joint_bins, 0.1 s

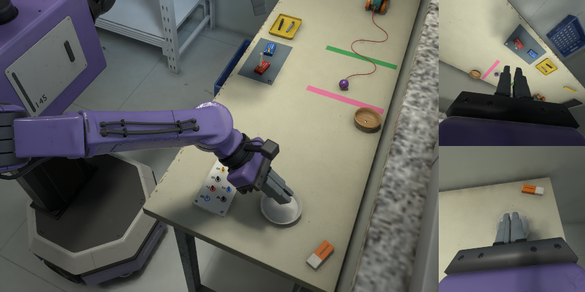R joints 122 8 48 80 65 50 66, 695 -29 62, 74 4 -67, 7 -100 2, 5. L joints 157 52 46 101 -30 -112 102, 490 315 216, 22 13 -97, -50 87 1, 11. Torso joints 568. Camera 745 -421 740, -26 53 -81, 90 43 0

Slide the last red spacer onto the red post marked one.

121 131 139 117 153 141 72 14 128 128 128 128 128 128 128 31 128
